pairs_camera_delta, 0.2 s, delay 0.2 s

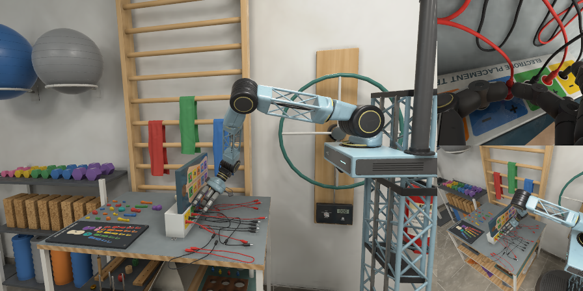R -85 324 1431, -54 81 -21, -5 -28 -96, 3, tips 0 -15 158, 30 94 176, 0 12 162, -30 94 177. Camera 1394, -4 -99 -15

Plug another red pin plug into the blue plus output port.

position x=-6 y=+0 z=-3 rotation rx=+0.4 ry=-1.1 rz=+0.4 grip=-3 thumb thumb_x=+0 thumb_y=+16 thumb_z=-12 index index_x=+0 index_y=+0 index_z=+0 middle middle_x=+0 middle_y=-29 middle_z=-23 ring ring_x=+0 ring_y=+0 ring_z=+0
